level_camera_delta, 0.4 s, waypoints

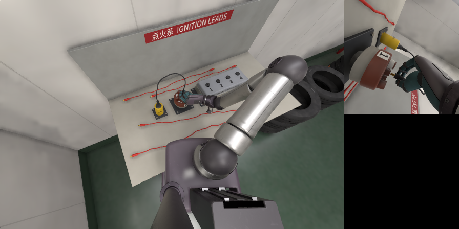R 69 692 482, -57 16 81, -82 -7 -56, 10, tips 16 32 124, 24 58 126, 7 57 125, -10 43 56, -22 42 51. Base. Camera 837, 0 90 43, 100 0 0

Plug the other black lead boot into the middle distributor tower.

R499509500500500500490t502518494i498490496m499493497r500499500l500500500 B500500500
